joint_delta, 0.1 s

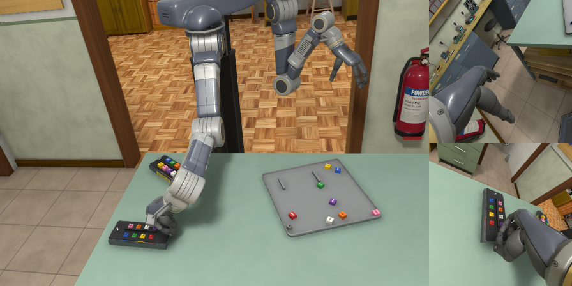R joints 51 54 4 41 -38 -112 112, 288 -659 27, -1 0 -100, -100 -10 1, 3, tips 18 33 106, 18 58 108, 7 45 62, -10 43 56, -22 42 51. L joints -23 11 26 138 -2 -111 -6, 371 200 138, 0 0 -100, -100 0 0, 96, tips 15 12 123, 21 -106 124, 4 -106 125, -13 -107 122, -28 -104 102. Torso joints 558. Base. Camera 940 -1014 775, -62 56 -55, 72 68 -12

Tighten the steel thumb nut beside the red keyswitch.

R500497499508500498495497t499504498i501495497m500500500r500499500l501500500 B500500500
